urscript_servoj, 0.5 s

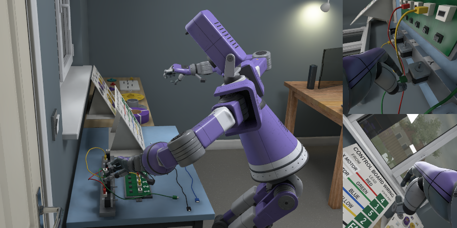R joints 90 115 -70 123 20 3 54, 467 -424 335, 71 -7 -70, 65 44 62, 14, tips 17 27 106, 17 67 108, 7 43 74, -10 40 66. L joints 100 70 -109 115 -27 -30 38, 550 263 89, 80 32 -50, -37 93 0, 10, tips 15 -29 124, 15 -64 125, 6 -43 75, -10 -40 66. Torso joints 402. Base. Camera 0 1576 843, 20 -92 -32, -97 -22 3
servoj([1.5658, 2.0126, -1.2138, 2.1486, 0.3516, 0.0511, 0.9510]) # right
rq_move(218) # right
set_thumb([0.017, 0.027, 0.106]) # right
set_index([0.017, 0.067, 0.108]) # right
set_middle([0.007, 0.043, 0.074]) # right
set_ring([-0.010, 0.040, 0.066]) # right
servoj([1.7372, 1.2298, -1.9024, 2.0142, -0.4777, -0.5277, 0.6566]) # left
rq_move(229) # left
set_thumb([0.015, -0.029, 0.124]) # left
set_index([0.015, -0.064, 0.125]) # left
set_middle([0.006, -0.043, 0.075]) # left
set_ring([-0.010, -0.040, 0.066]) # left
set_torso([0.402])
set_base([0.000, 0.000, 0.0000])

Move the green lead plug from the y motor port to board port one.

set_thumb([0.017, 0.026, 0.107]) # right
set_index([0.017, 0.068, 0.107]) # right
set_ring([-0.010, 0.041, 0.066]) # right
rq_move(255) # left
set_thumb([0.016, -0.047, 0.120]) # left
set_index([0.018, -0.047, 0.121]) # left
set_middle([0.006, -0.043, 0.072]) # left
set_ring([-0.010, -0.040, 0.064]) # left
set_base([0.000, 0.000, -0.0001])
